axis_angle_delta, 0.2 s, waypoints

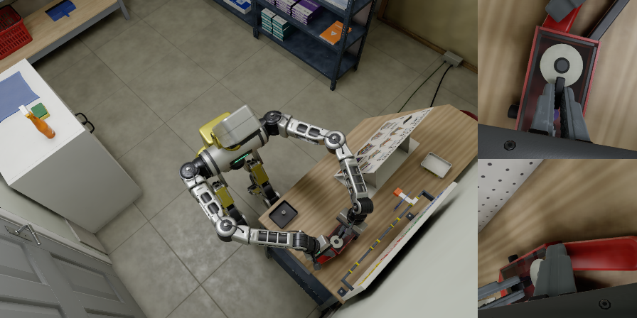R 634 88 47, 42 51 -75, -2 -82 -57, 0. L 599 180 53, 8 -35 -94, -98 -19 -1, 9. Base. Camera 768 -284 1544, -44 18 -88, 55 83 -10

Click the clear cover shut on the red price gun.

right position: 0.0 0.0 -1.4; rotation: -0.64 0.77 0.06 1.4; gripper: 0.0
left position: 0.1 0.0 -0.1; rotation: 0.59 0.81 0.00 0.9; gripper: 0.0
base: 0.0 0.0 0.0
